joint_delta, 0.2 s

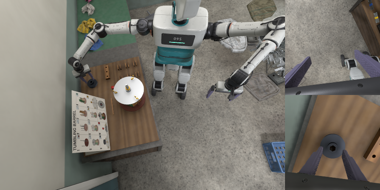R joints 62 86 -74 61 -86 78 -63, 342 -696 86, 0 0 -100, -60 80 0, 57. L joints -34 132 32 107 120 -72 36, 428 311 240, 0 0 -100, 0 -100 0, 128. Torso joints 392. Base. Camera 860 -24 1163, -38 -16 -91, -18 98 -10

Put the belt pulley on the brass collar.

R476490488489515468495500 B500500500
